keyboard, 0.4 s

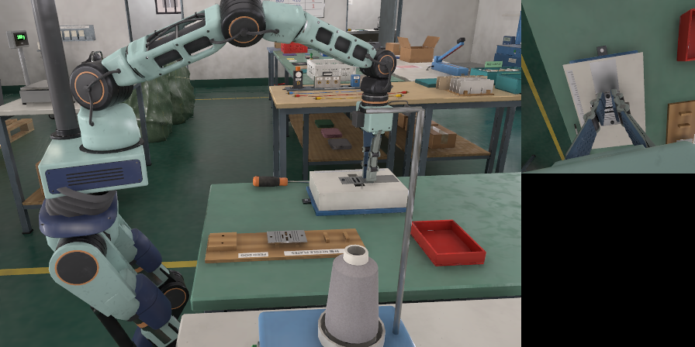R 278 399 1030, 0 100 0, 16 0 -99, 15. Base. Camera 480, -1 36 93, 100 2 0

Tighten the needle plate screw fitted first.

> x15
